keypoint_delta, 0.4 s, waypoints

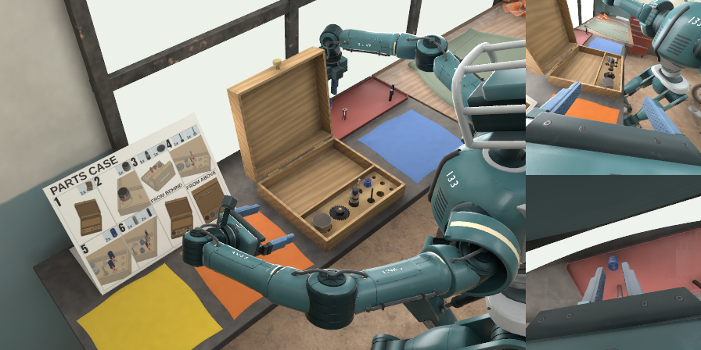R 170 1043 1465, 0 100 0, 80 0 60, 31. L -26 926 801, 71 37 60, 65 0 -76, 110. Base. Camera 1907, -3 69 72, 100 5 0

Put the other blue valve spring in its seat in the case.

R499526501499500500499500501 L500500500 B500500500
